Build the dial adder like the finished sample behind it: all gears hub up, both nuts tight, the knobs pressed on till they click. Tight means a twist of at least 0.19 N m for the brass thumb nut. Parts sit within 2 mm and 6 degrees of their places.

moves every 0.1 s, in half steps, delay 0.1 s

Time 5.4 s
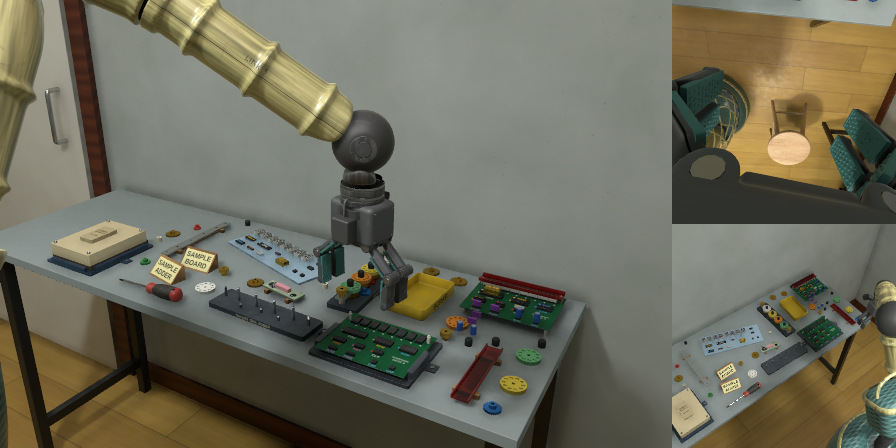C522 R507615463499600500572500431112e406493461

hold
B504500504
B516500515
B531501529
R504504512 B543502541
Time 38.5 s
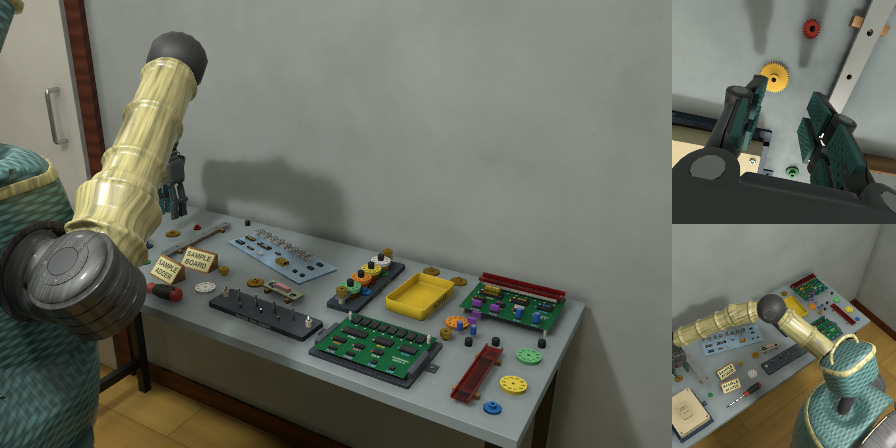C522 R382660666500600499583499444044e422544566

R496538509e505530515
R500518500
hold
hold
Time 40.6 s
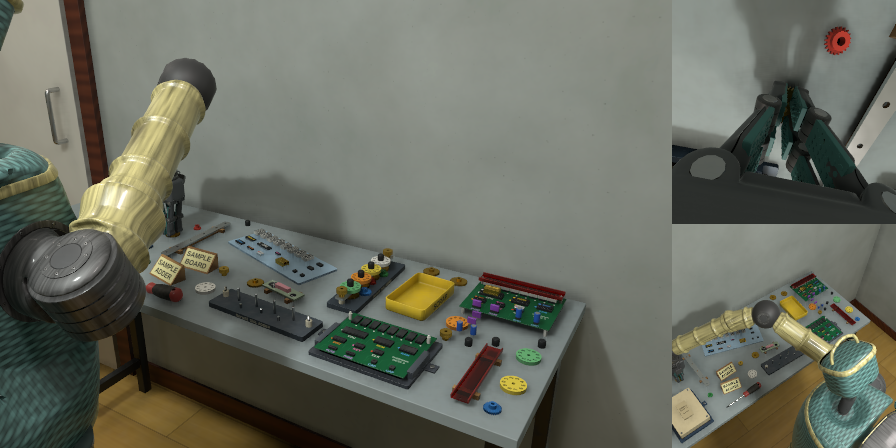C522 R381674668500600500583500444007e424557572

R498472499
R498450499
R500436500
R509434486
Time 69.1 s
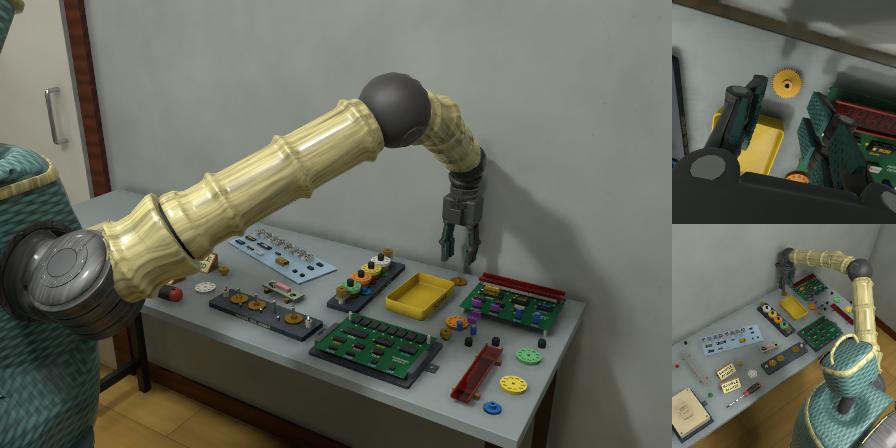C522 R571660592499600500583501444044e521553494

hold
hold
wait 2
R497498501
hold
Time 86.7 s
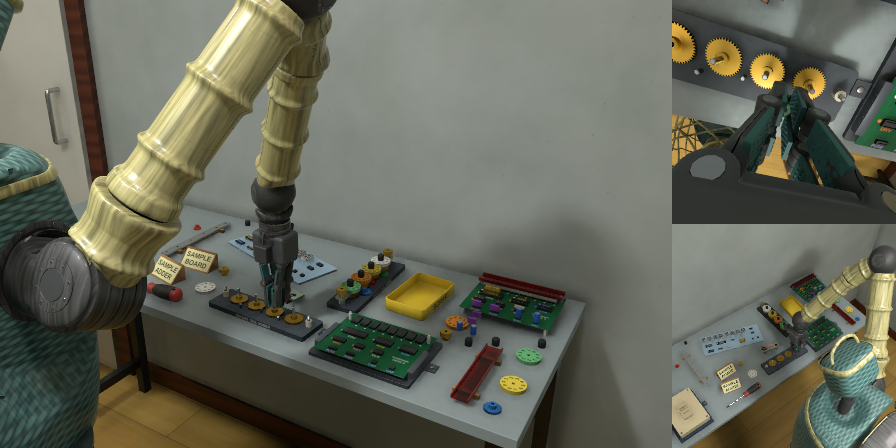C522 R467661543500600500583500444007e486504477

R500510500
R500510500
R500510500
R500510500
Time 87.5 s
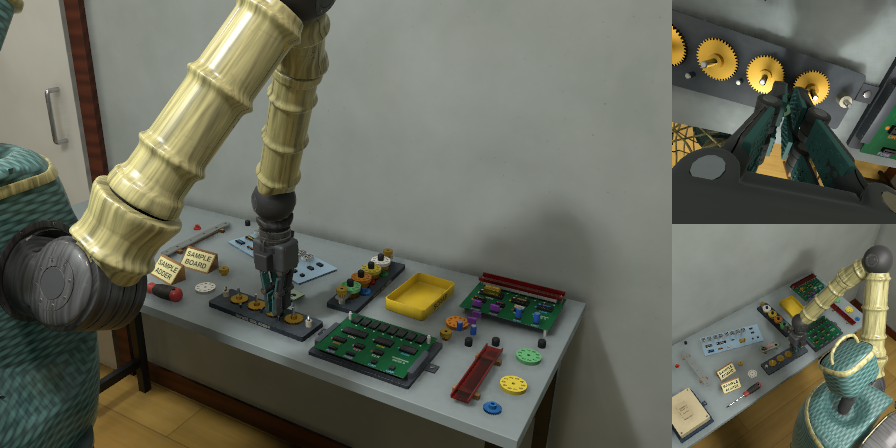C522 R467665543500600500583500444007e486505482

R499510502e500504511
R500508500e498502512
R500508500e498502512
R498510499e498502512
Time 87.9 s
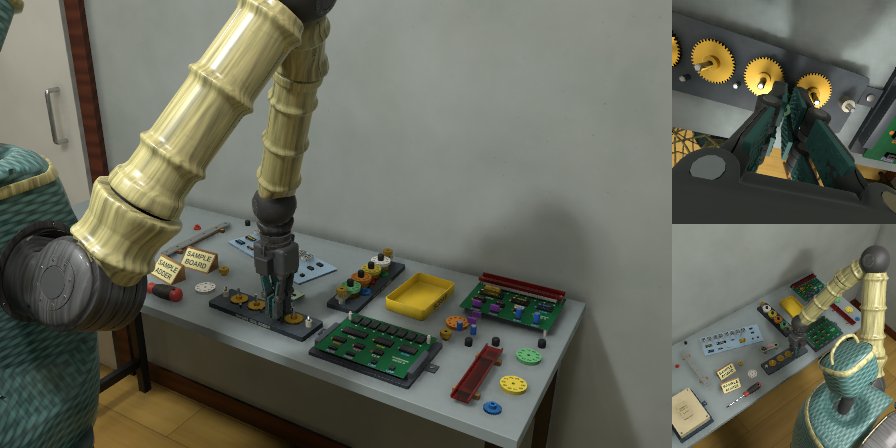C522 R467667543500600500583500444007e486506485

R498510499e497502514
R500512500e497502514
R500510500e499504515
R500510500e497502514
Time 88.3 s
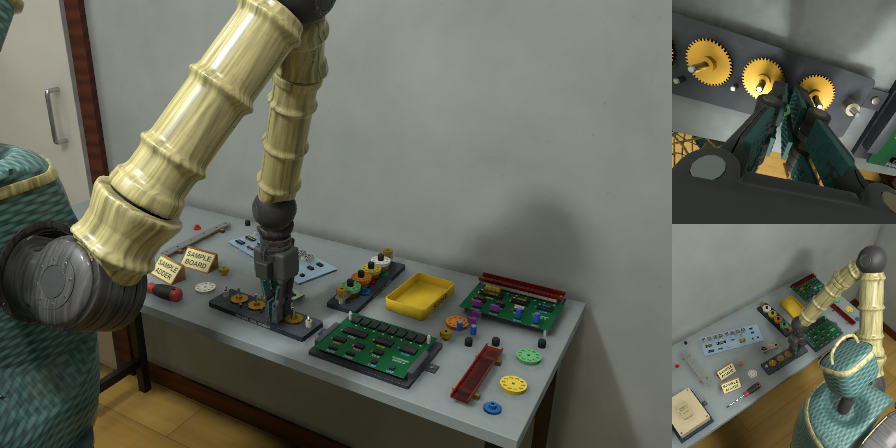C522 R467670543500600500583500444007e485506487

R500506500e496500511
R500506500e499502508
Re499502508
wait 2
R500500500
hold
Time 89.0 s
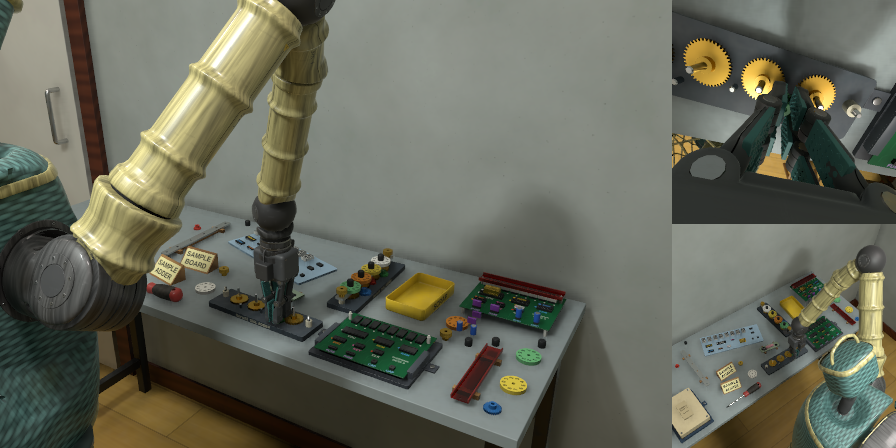C522 R467670543500600500583500444007e485506489

hold
hold
R500500500500500500510
R500500500500500500504
hold
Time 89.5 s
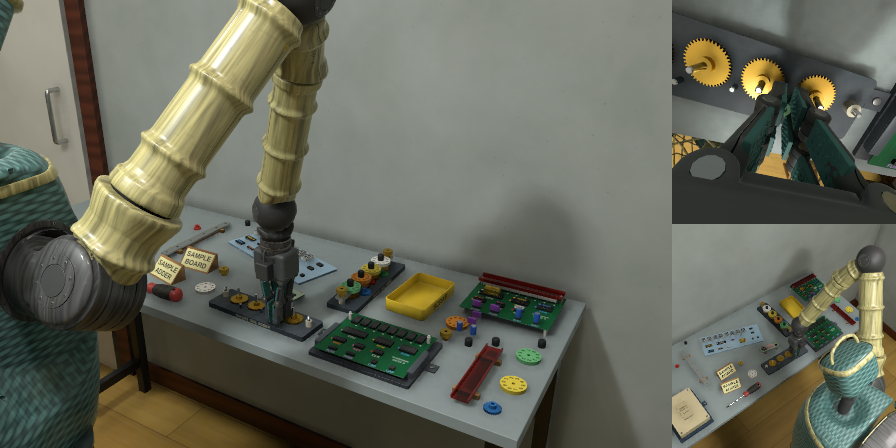C522 R467670543500600500583500444013e485506489

hold
R500496500
R500486500
R498474499
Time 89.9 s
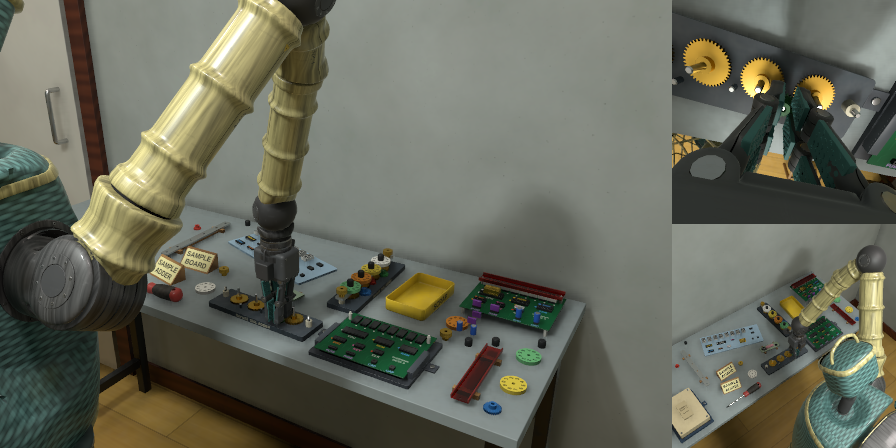C522 R467669543500600500583500444011e485506488

R498462499
R509452493500502500533
R535450475e523494406
R561458457500502500500e533504389
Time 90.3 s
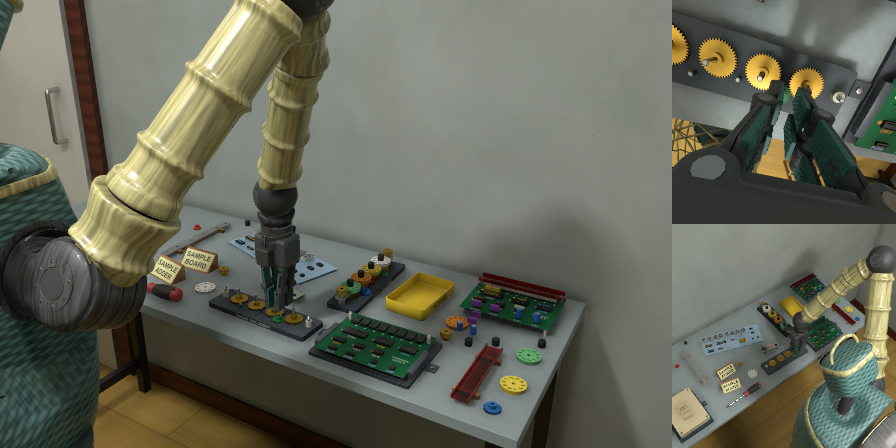C522 R469660541500600500583500444020e486504478

R579476442e535514389
R588492437498502499500e533520395
R590500436499502497500e526524403
R593500435499502497500e520522407
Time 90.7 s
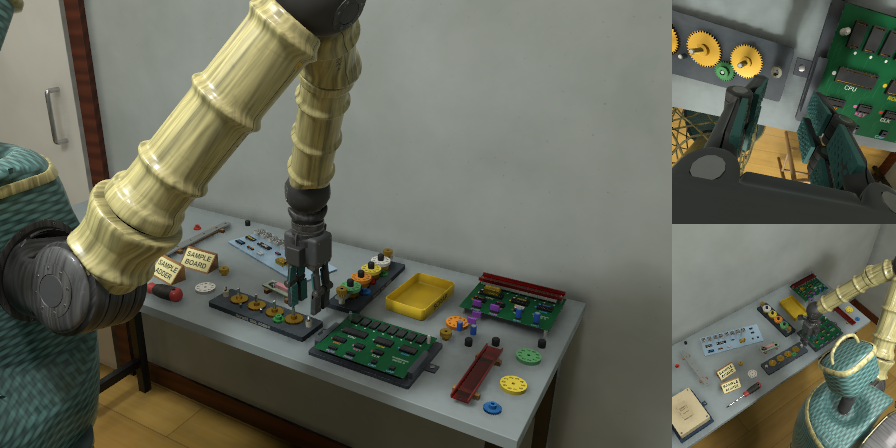C522 R487656529499600500582501443044e494506453

R594500433e503508429
R594502433498502499500e463468486
R593500435499504497500e439446531
R592496438e445454537
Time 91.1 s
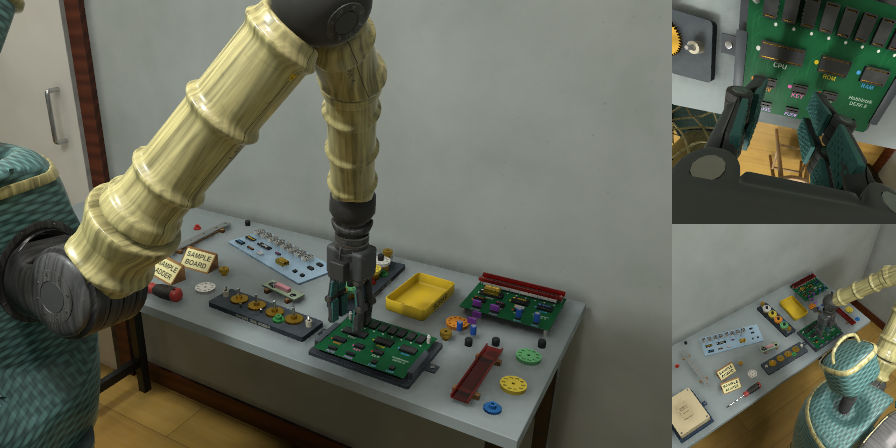C522 R507656515498600501581502441044e494508438

R593496435497502497500e466472528
R596500431e484486515
R596502431499504497500e495494507
R593498435e501500503
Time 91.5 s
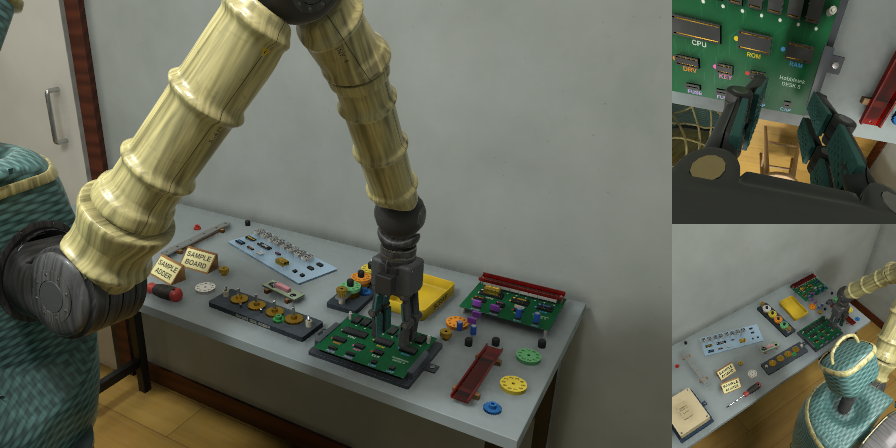C522 R527656500499600501580501440044e487502442

R590496436e507506498
R593500435499502497500e515512495
R594502433e521518491
R588504437498502499500e521518495
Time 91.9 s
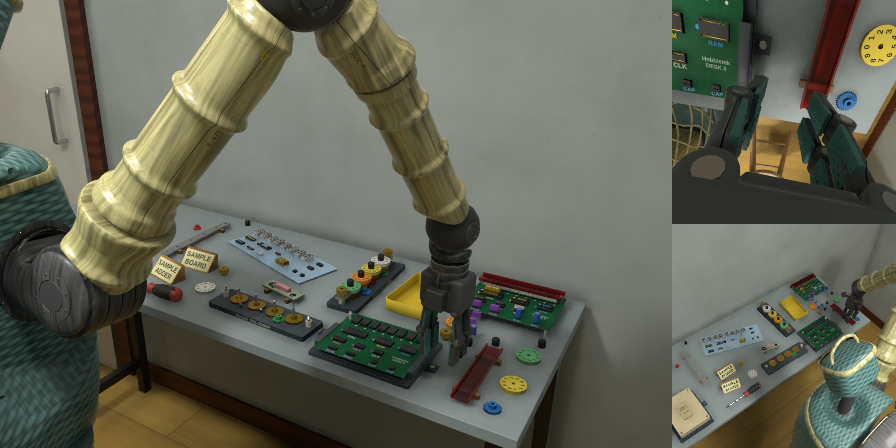C522 R547656486499600501579501438044e489504439

R579508444497504497500e521516512
R562512455e521514525
R538516472e518512526
R520514486e513508522
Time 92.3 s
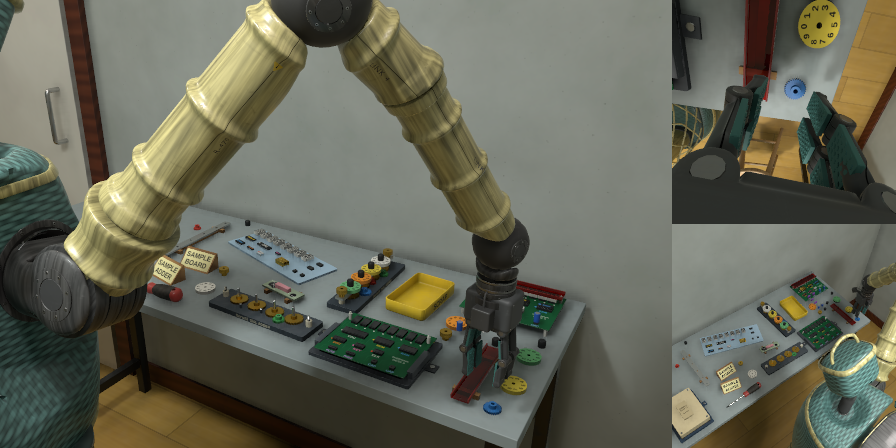C522 R563658475500600500578500437044e494508439

R506508496e505504515
R500500500e500500506
R498498499500500500500e499500504
Re499500502
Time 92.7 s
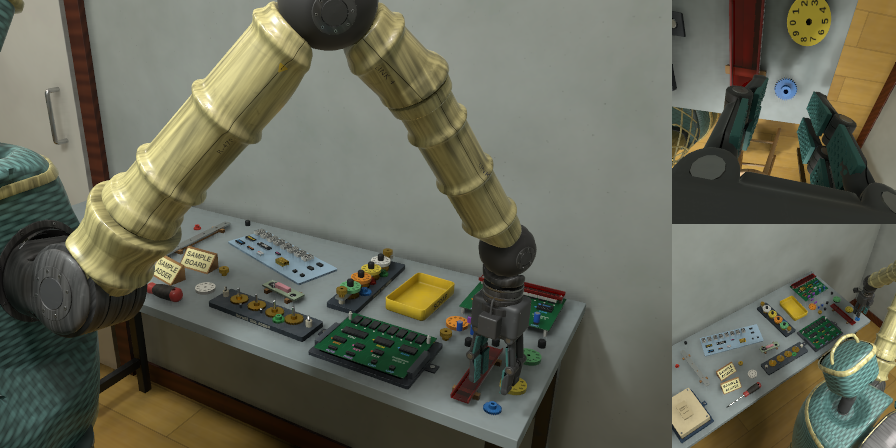C522 R564660474500600500578500437044e496509442

hold
R499502502500502500472
R499508502500506500500e504502517
R502516501500510500500e507502533
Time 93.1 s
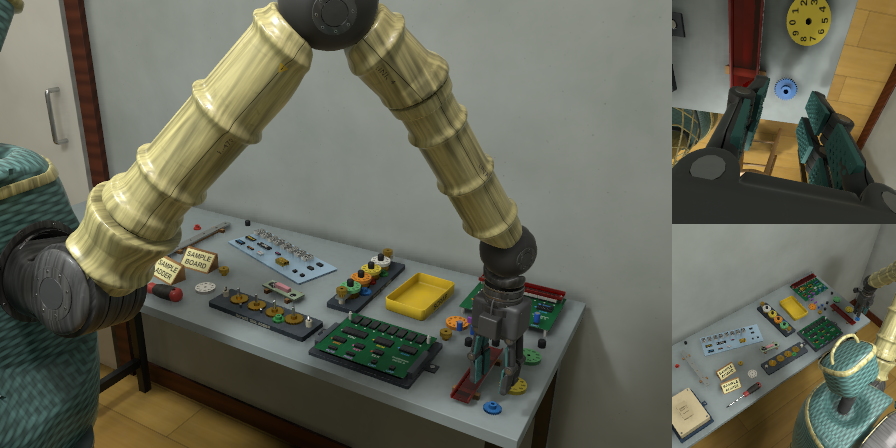C522 R565661474500600500577500436032e496509442

R502524501500512500500e512506537
R500530500500510500500
R500530500
R500530500
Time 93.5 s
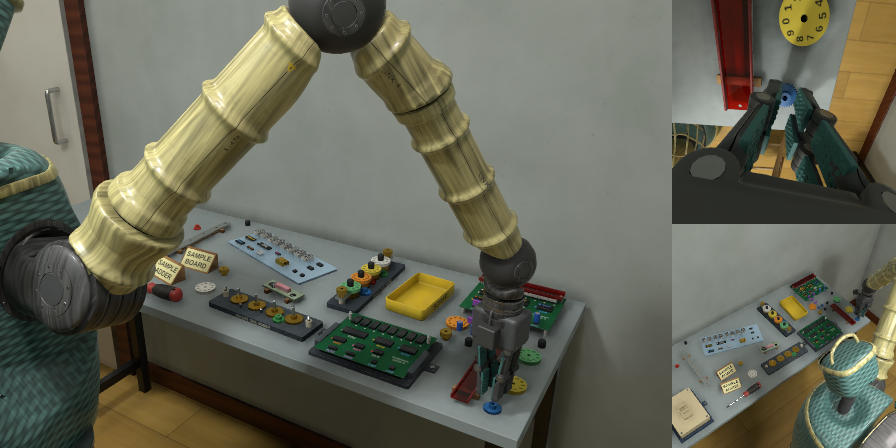C522 R565666474500600500572500431016e499511449

R500530500
R498528499
R498520499
R497510501
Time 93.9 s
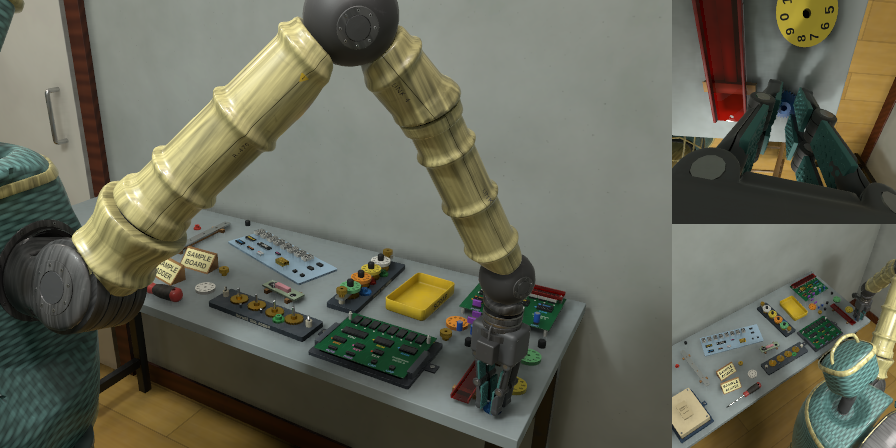C522 R565673474500600500572500431016e503515450

R497502501
hold
hold
R500502500500500500492
R500502500500500500492
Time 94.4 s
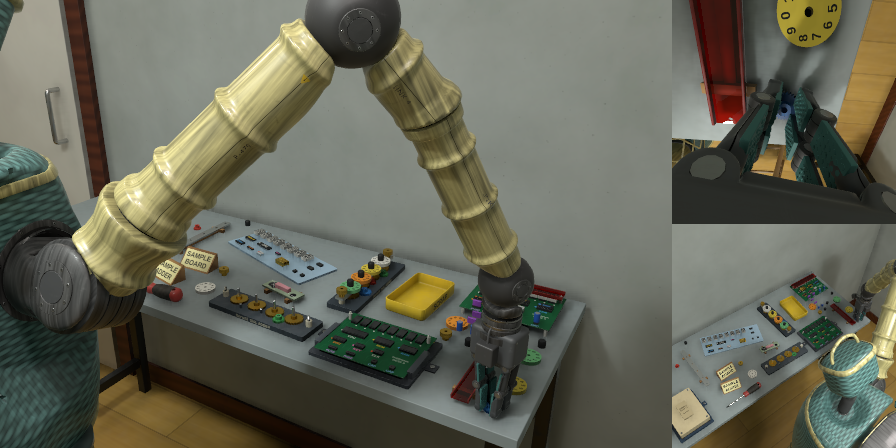C522 R565674474500600500572500431016e504516450

R500502500500500500485
hold
hold
hold
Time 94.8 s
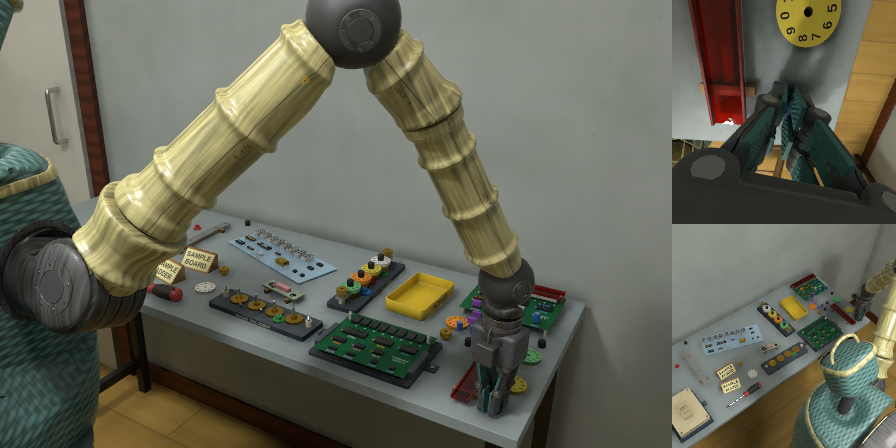C522 R565674474500600500572500431007e504516450

R498494499
R498476499
R499454502
R497438501
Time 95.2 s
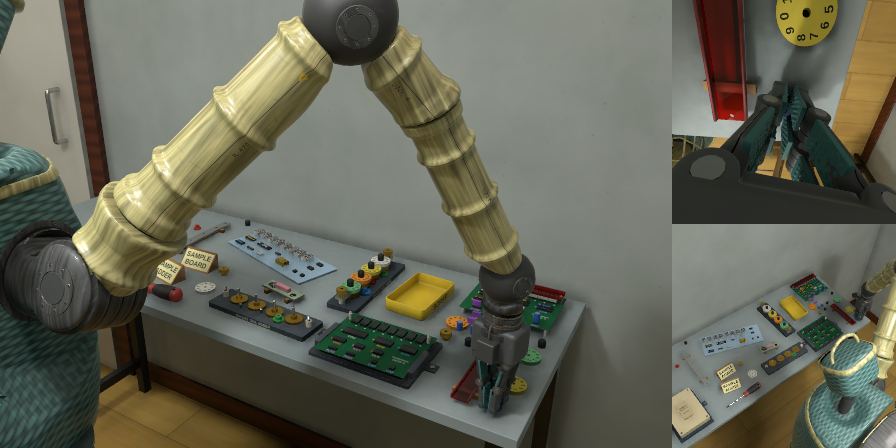C522 R565671474500600500572500431007e502515450

R489434507e456460505
R468436522500498500500e446452531
R444450541
R424472555498496499500
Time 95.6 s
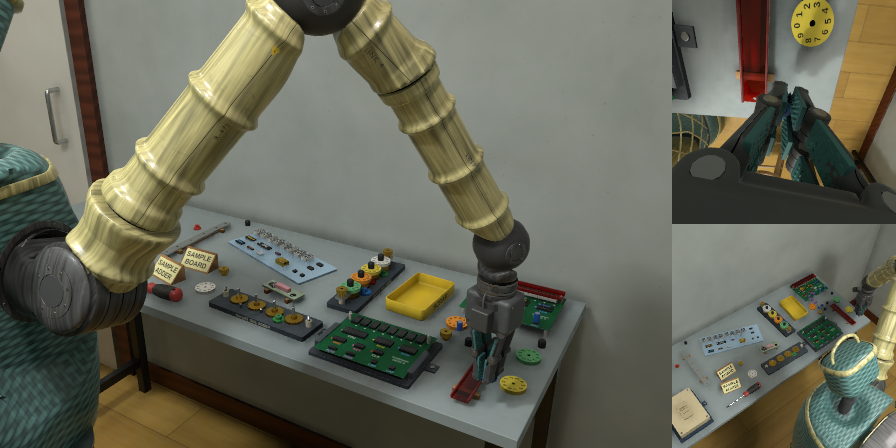C522 R561657477500600500573500431007e493506452

R414488559500496500500
R411496561501496503500
R411498561501496503500
R411500561
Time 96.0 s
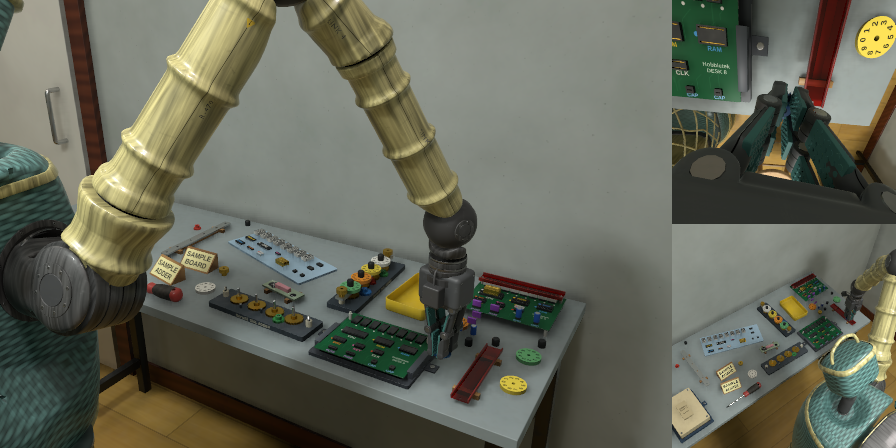C522 R542655490500600500575500433007e482498461

R412498563500498500500
R412498563502496501500
R410498562502496501500
R411500561502496501500
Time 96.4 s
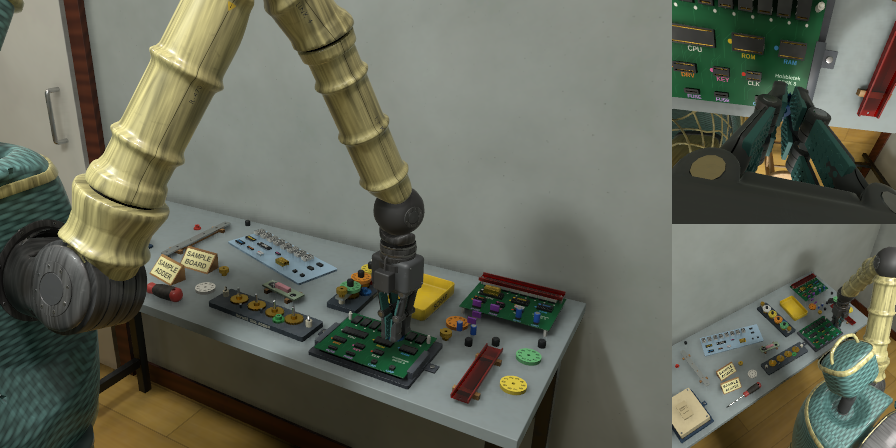C522 R523655503501600500576499435007e472493472

R410500562501496503500
R412498563501496503500
R413498561502496501500
R411498561502496501500
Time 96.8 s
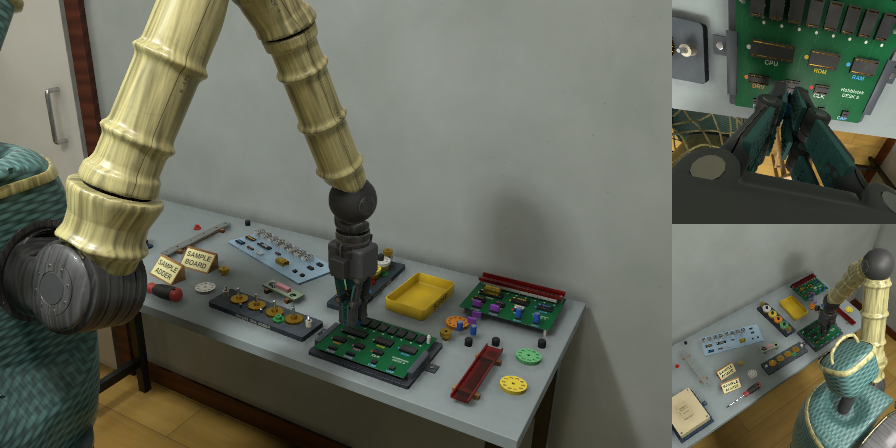C522 R503655517500600499578499437007e461490483

R412498563
R412498563501496503500
R412498563
R410498562502496501500
